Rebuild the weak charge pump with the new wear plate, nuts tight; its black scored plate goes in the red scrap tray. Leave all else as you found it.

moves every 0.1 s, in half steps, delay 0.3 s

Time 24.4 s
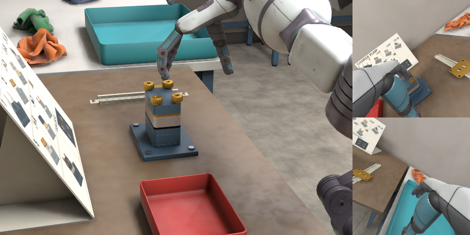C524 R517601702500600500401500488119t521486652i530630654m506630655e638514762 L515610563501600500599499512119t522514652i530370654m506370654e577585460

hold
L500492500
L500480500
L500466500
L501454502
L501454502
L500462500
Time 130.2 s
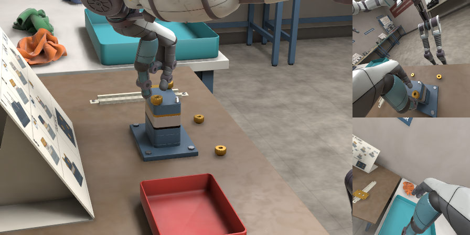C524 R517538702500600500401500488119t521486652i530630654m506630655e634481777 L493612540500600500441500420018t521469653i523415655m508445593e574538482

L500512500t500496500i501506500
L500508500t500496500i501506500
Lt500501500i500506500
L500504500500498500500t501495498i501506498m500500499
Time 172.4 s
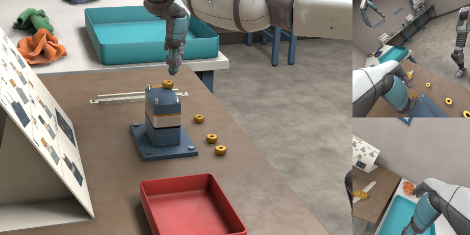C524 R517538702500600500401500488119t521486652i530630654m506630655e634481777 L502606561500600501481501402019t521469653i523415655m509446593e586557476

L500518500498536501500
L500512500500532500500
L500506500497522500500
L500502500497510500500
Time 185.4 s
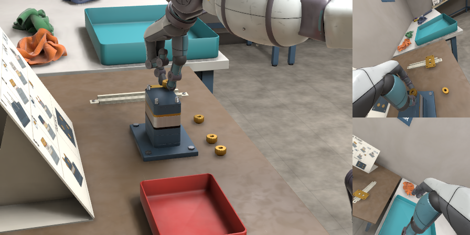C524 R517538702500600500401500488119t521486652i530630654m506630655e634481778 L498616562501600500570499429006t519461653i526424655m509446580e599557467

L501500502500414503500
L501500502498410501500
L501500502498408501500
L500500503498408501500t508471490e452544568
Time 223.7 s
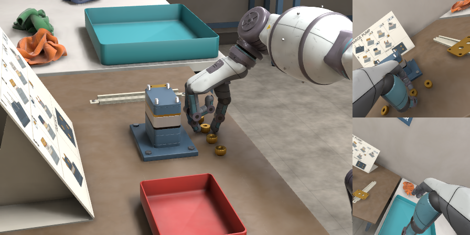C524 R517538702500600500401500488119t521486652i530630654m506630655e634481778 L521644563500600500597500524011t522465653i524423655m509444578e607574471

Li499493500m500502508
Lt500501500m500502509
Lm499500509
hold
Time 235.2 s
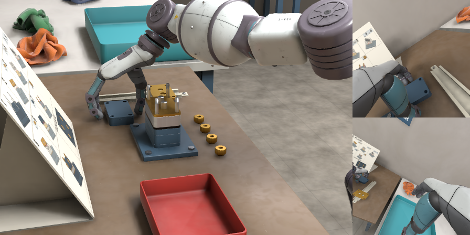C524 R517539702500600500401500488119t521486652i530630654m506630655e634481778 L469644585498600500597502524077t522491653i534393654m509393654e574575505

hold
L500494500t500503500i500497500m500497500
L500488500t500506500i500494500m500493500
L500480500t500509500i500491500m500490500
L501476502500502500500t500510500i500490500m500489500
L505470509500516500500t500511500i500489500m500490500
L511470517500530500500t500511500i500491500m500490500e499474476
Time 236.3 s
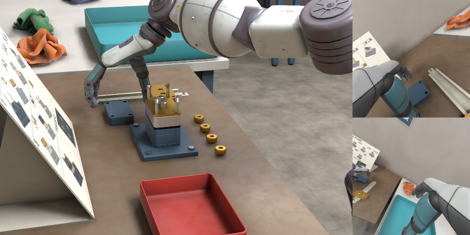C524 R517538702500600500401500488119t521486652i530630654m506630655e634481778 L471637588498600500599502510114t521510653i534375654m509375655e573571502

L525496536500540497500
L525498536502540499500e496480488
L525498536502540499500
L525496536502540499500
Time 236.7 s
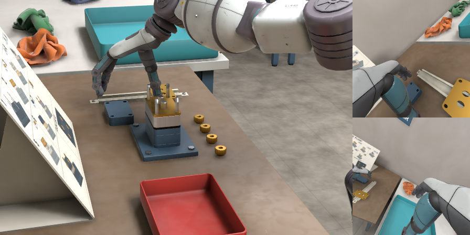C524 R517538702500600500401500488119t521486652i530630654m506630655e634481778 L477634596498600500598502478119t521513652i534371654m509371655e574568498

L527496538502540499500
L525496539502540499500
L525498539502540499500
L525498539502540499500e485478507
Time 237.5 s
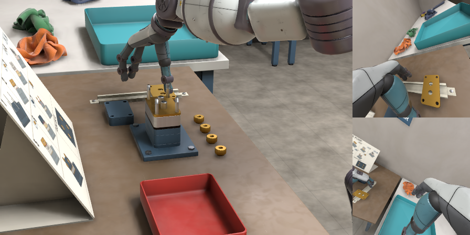C524 R517538702500600500401500488119t521486652i530630654m506630655e634481777 L487633610499600501573502431119t521513652i534371654m509371655e571561497

L520498530500540497500
L518500527502540499500
L512498516500538500500
L509498511500534500500e489496519
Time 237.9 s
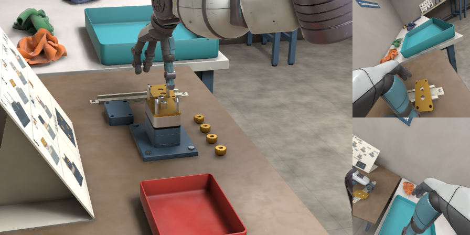C524 R517538702500600500401500488119t521486652i530630654m506630655e634481777 L492633617500600501550501414119t521513652i534371654m509371655e567558500

L502498506500522500500e490496513
L500500503500510497500
hold
L500498500500500500500
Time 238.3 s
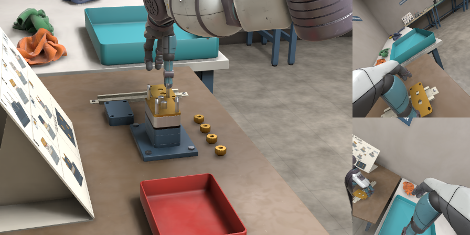C524 R517538702500600500401500488119t521486652i530630654m506630655e634481777 L494632620499600501527501404119t521513652i534371654m509371655e565558504

hold
hold
hold
hold
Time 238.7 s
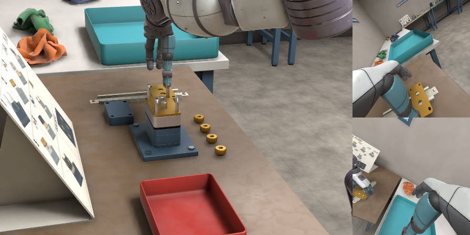C524 R517538702500600500401500488119t521486652i530630654m506630655e634481777 L494632620500600501524501403119t521513652i534371654m509371655e564557505

L499512498
L500524500
L502536499
L502540499
L502542499
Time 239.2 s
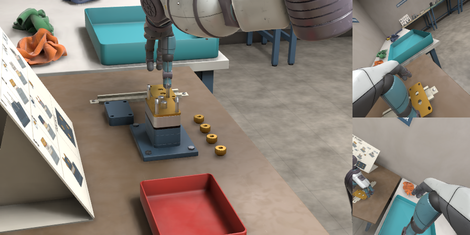C524 R517538702500600500401500488119t521486652i530630654m506630655e634481778 L494634620500600501525501403119t521513652i534371654m509371655e564558505

L503534500t500494501i500502500m500501500
L503522500t500491501i500505501m500505500
L503514500t500492501i500505500
Lt500494500i500505500m500505500
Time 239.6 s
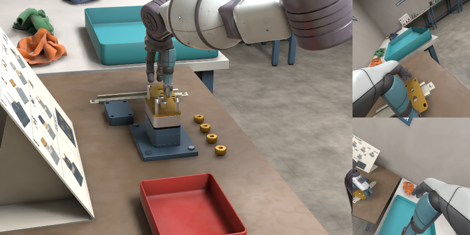C524 R517538702500600500401500488119t521486652i530630654m506630655e634481777 L495642620500600501524501403119t521511652i534372654m509371655e566563507

Lt500495500i500504500m500505500
Lt499500500i500505500m500505500
Lt500502500i500502500m500505500
Lt500494501m500501500
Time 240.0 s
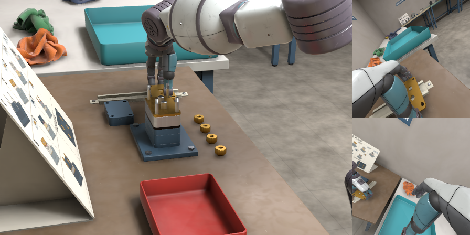C524 R517538702500600500401500488119t521486652i530630654m506630655e634481777 L495644620500600501524501403104t522503653i534379655m509377655e566564507

Lt501481501i499504501m500504500
Lt501471501i499510502m500509500
Lt501471500i499513502m500513500
Li499515502m500514500
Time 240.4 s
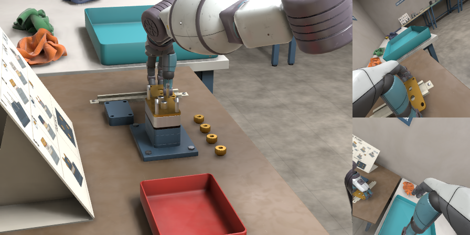C524 R517538702500600500401500488119t521486652i530630654m506630655e634481777 L495644620500600501524501403100t522500653i534380655m509380655e566564507

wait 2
L500492500e497490500
L500484500e495484496
L497468500
L496460495
L483452478
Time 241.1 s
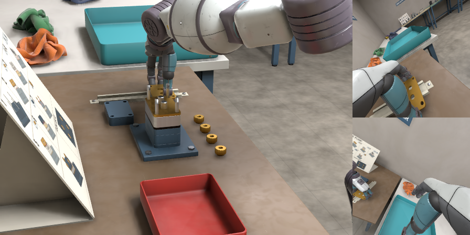C524 R517538702500600500401500488119t521486652i530630654m506630655e634481778 L495643620500600501524501403098t522499654i533380655m509380655e566562507

L470458458
L455474436
L446482423
L441488417e503488488
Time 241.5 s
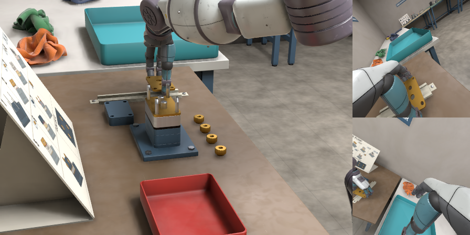C524 R517538702500600500401500488119t521486652i530630654m506630655e634481778 L493635617500600501524501403098t522499654i533380655m509380655e566559504

L439488418e499488493
L444488425e498490497
L453492436e497494500
L462492448e496494501
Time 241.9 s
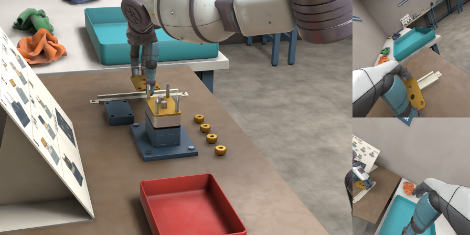C524 R517538702500600500401500488119t521486652i530630654m506630655e634481778 L481632602500600501524501403098t522499654i533380655m509380655e567557501

L470492458e496494501
L480494470
L485496481
L493498491
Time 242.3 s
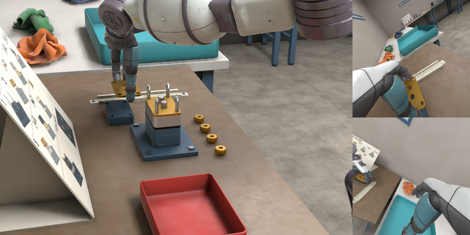C524 R517538702500600500401500488119t521486652i530630654m506630655e634481778 L472630589500600502524502403098t522499654i533380655m509380655e566556501

L496498495
hold
hold
hold
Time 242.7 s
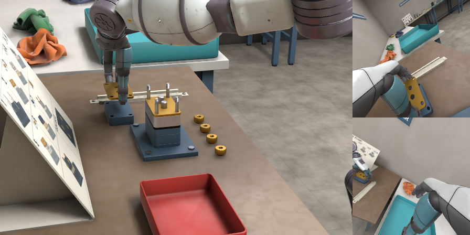C524 R517538702500600500401500488119t521486652i530630654m506630655e634481778 L469630585500600501524501403098t522499654i533380655m509380655e566556501

L500506500
L499516498
L500526500
L500528500500502500500
L500530500
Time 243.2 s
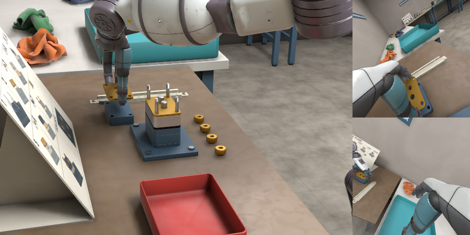C524 R517538702500600500401500488119t521486652i530630654m506630655e634481778 L469632585500600501525501403098t522499654i533380655m509380655e566557502

L502530499
L500524500
L500518500
L500512500
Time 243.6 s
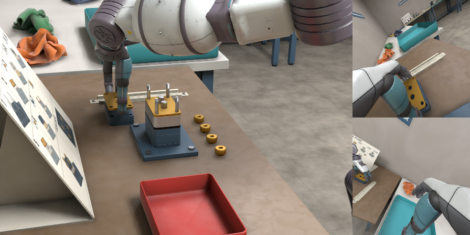C524 R517539702500600500401500488119t521486652i530630654m506630655e634481778 L469638585500600501524501403098t522499654i533380655m509380655e566560504

L502510499
hold
hold
Lt500486501i500507501m500507500
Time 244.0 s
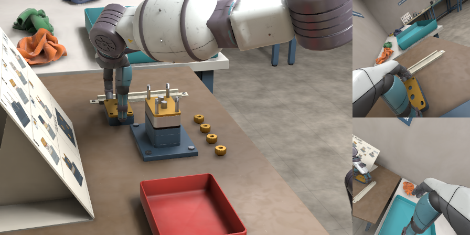C524 R517538702500600500401500488119t521486652i530630654m506630655e634481778 L469641585500600501524501403098t522499654i533380655m509380655e566562505

L500502500t501500500i500501500m500501500
Lt500501500i500499500m500499500
hold
Lt500500501i500499500m500499500
Li500499500m500499500
Lt500505500i500499501m500495500
Lt500511498i500493499m500491500
Lm500493500
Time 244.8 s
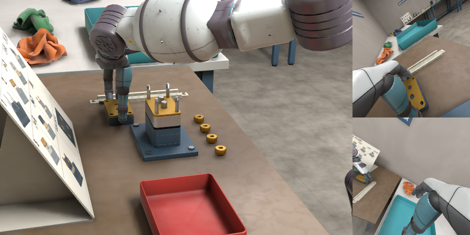C524 R517539702500600500401500488119t521486652i530630654m506630655e634481778 L469641585500600501524501403103t522501654i534378655m509377654e566562505

Lm500497500
Lm500501500
Lt500501500
Lt500501500
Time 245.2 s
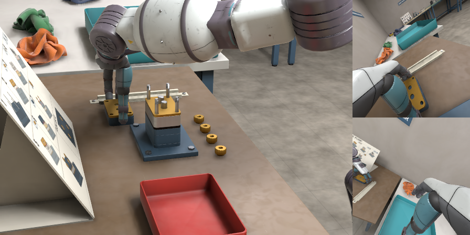C524 R517538702500600500401500488119t521486652i530630654m506630655e634481778 L469641585500600501524501403119t521512652i534371654m509370654e566562505

hold
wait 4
L500492500e496488495
L500482500
L500470500
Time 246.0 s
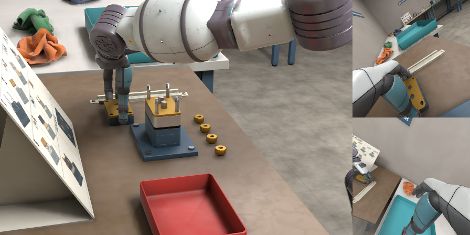C524 R517538702500600500401500488119t521486652i530630654m506630655e634481778 L469641585500600501524501403119t521513652i534371654m509371654e566562505

L502464499500498500500t500499500i500505501m500502500
L502450496500484500500t500495501i500508501m500505500
L504442495502470499500t500492501i500510501m500508500
L507438492502462499500t500490501i500510500m500510500
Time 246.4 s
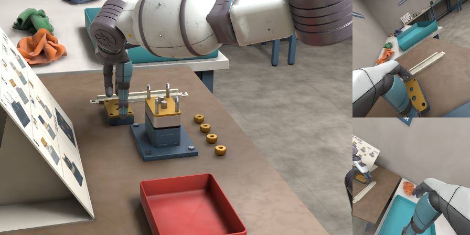C524 R517539702500600500401500488119t521486652i530630654m506630655e634481778 L469636585500600501524501403119t521512652i534372654m509371654e566559503

L507436492500460500500t500490500i500510500m500511500e515450448
L510436490500460500500t500490500i500509500m500511500e516446449
L512438486501460502500t500495500i500504500m500505500e520450451
L518444478503460500500t500496500i500502500m500505500
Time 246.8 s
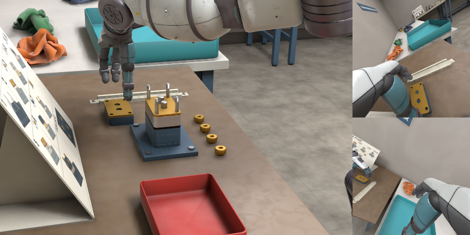C524 R517538702500600500401500488119t521486652i530630654m506630655e634481778 L470624584500600501547501412096t522501654i534387655m509383654e569551493

L527452469502460499500t500497500m500502500
L534468459500460500500t500484500i500507500m500508499
L537480453500462500500t500499500i500501500m500501500
L540492451500462500500t500494500i500503500m500504500
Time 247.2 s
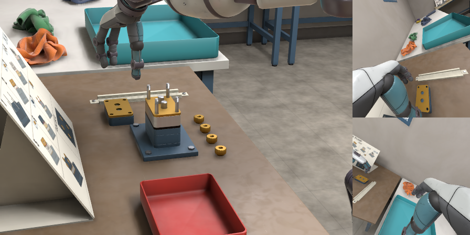C524 R517539702500600499401500488119t521486652i530630654m506630655e634481778 L474612579500600501570501429083t522494653i533391655m509390654e574542483

L540498451500460500500t500506500i500497500m500498501
L540500451500460500500
L542500450500460500500e543500461
L542500450500460500500
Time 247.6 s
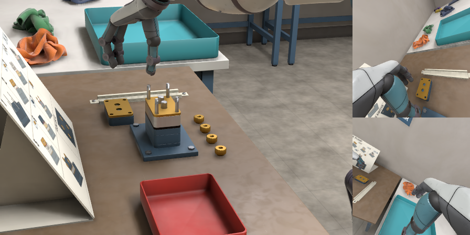C524 R517538702500600500401500488119t521486652i530630654m506630655e634481778 L482610569499600501587502451073t522488654i533394655m509394654e583540473

L540500451500460500500
L539504452500462500500
L537510453499462498500
L529518465499460498500
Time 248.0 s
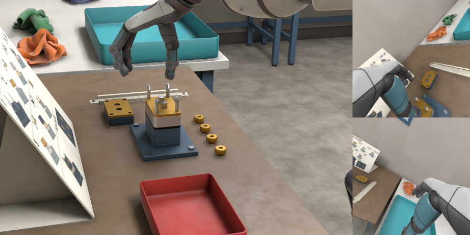C524 R517539702500600499401500488119t521486652i530630654m506630655e634482778 L489609560498600502597502475079t522492654i533392655m509392655e590541467

L518522478499460498500
L508524491497462500500e488518514
L502518499497466500500e479514519
L498512504497478500500
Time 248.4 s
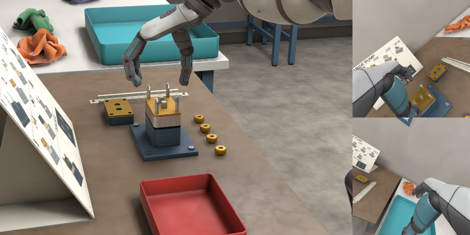C524 R517538702500600500401500488119t521486652i530630654m506630655e634481778 L496612551498600502600502507079t522492654i533392655m509392655e598545462

L500510503499490498500
hold
hold
hold
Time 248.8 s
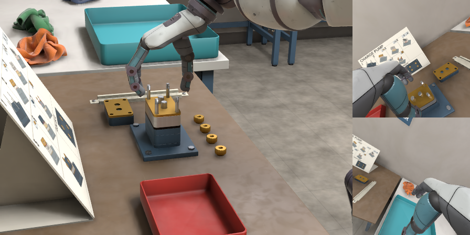C524 R517539702500600500401500488119t521486652i530630654m506630655e634481777 L496615551498600500597502524079t522492654i533392655m509392655e595547465

hold
hold
L500510500
L502520499
L503534500
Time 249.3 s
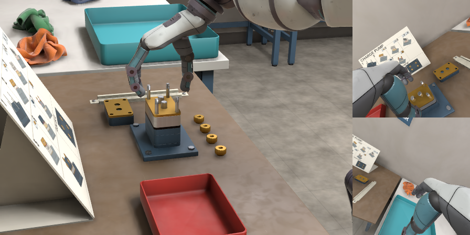C524 R517538702500600500401500488119t521486652i530630654m506630655e634481777 L496615551498600500597502524079t522492654i533392655m509392655e595547465

L502538499
L502538499
L500530500t500499500m500502500
L501520502t500496500i500504500m500505500
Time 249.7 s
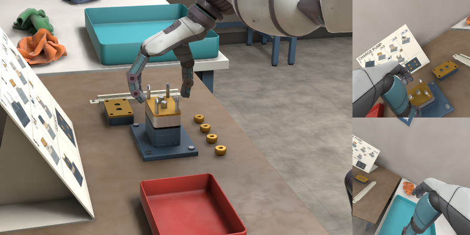C524 R517538702500600500401500488119t521486652i530630654m506630655e634481777 L497621551498600500597502524079t522492654i533392655m509392655e595550466

L500512500
Lm500505500
L500502500t500497500i500504500m500505500
Li500504500m500506500e497494500
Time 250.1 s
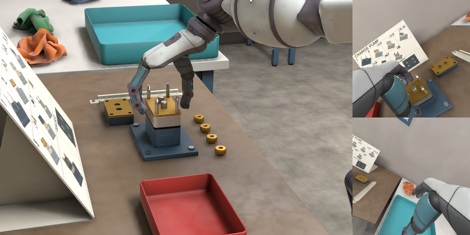C524 R517538702500600500401500488119t521486652i530630654m506630655e634481777 L497626551498600500597502524073t522489654i533395655m509396655e595552467

Lt500497500i500504500m500506500
Lt500497500i500505500m500506500
Lt500496500i500505500m500500499
Lt499496500i500505500
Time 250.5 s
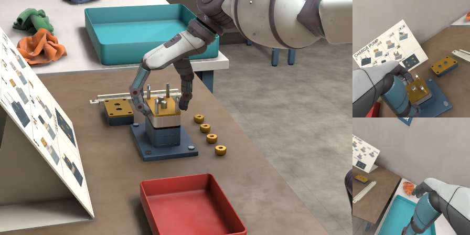C524 R517538702500600500401500488119t521486652i530630654m506630655e634481777 L497626551498600500597502524065t522486654i533399655m509403655e595552467

Lt499496500i500506500
Lt500496500i500500499
Lt500496499
Lt501492499i500506499m500504500
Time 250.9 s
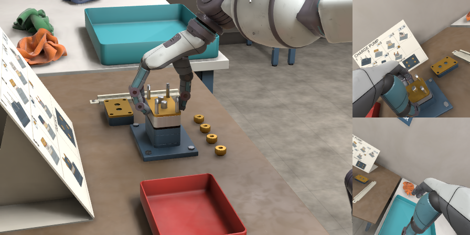C524 R517538702500600500401500488119t521486652i530630654m506630655e634481777 L497626551498600500597502524058t521481654i534403655m509402654e595552467

L500494500t501483498i499512499m500509499
L500490500t502475495i499516498m500513497
L500480500
L500472500t502474495i499516498m499513497
L500462500
L501456502
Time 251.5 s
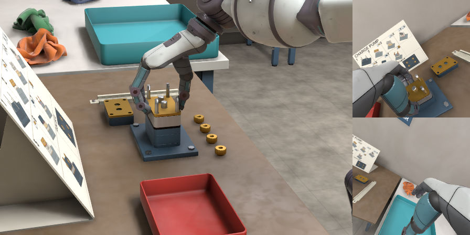C524 R517539702500600500401500488119t521486652i530630654m506630655e634481777 L497625551498600500597502524054t521479653i534405655m509404654e595552467

L500444503e495474496
L497442510500502500500e490472497
L493452533500516500500e482478506
L487474558499530498500e474488515
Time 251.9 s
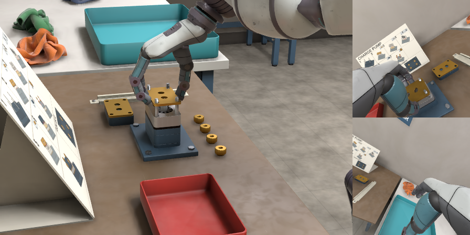C524 R517538702500600500401500488119t521486652i530630654m506630655e634481778 L497619551498600500597502524054t522479653i534405655m509405654e595549466

L479488574500538500500e467494523
L477496578500540500500e464498528
L480504582500540500500e462500532
L478500583501540502500e461498535
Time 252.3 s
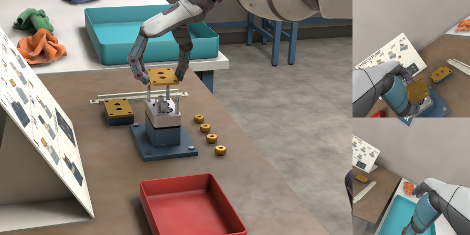C524 R517538702500600500401500488119t521486652i530630654m506630655e634481777 L495609559498600500599502510054t521479653i534405655m509405654e590544468

L478500583503540500500e461498538
L478502583502540499500e459498539
L478504583502540499500e457498543
L479502584501540502500e457496546
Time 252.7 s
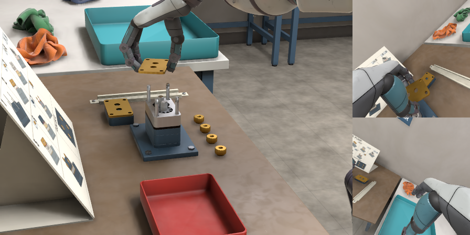C524 R517538702500600500401500488119t521486652i530630654m506630655e634481777 L490609576498600500598502481054t521479653i534405655m509405654e582544476

L478500583501540502500e458494547
L478500583501540502500e456494552
L478504583502538499500e456496554
L480506582502538499500e457498559
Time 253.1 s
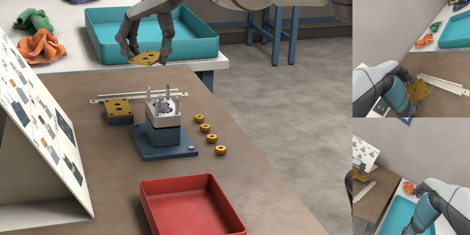C524 R517539702500600500401500488119t521486652i530630654m506630655e634481777 L486610593498600501589502454054t521479653i534405655m509405654e572543485

L479514574503540500500e463502559
L483532563501540502500e470512556
L491558537500540500500e482528545
L497576515502538499500e495542532
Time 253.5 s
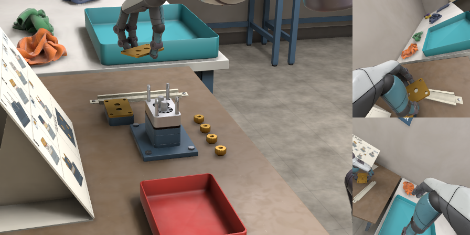C524 R517538702500600500401500488119t521486652i530630654m506630655e634481777 L482611610499600501573501431054t521479653i534405655m509405654e563542498

L497578500503538500500e502546526
L500576497503540500500e502550529
L502566499500540500500
L502562499500536500500
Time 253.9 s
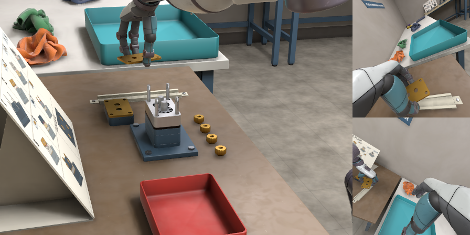C524 R517539702500600500401500488119t521486652i530630654m506630655e634481778 L480624617500600502550501414054t521479653i534405655m509405654e561550506

L498548501500524500500
L500542500
L500532500
L502526499
